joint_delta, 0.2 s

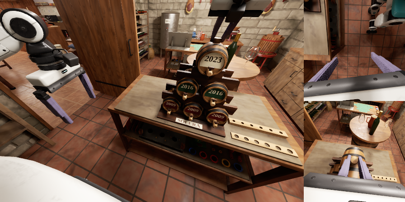R joints 124 9 -100 59 86 -75 52, 686 -60 471, 70 -1 -71, -1 -100 0, 27. L joints 105 86 -80 122 105 -110 -41, 320 389 268, 1 0 -100, -98 -17 0, 128. Torso joints 399. Base. Head 20 42. Camera 148 29 554, 70 25 -67, 34 -94 0

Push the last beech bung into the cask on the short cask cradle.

R499497500495503497496540 B500500500
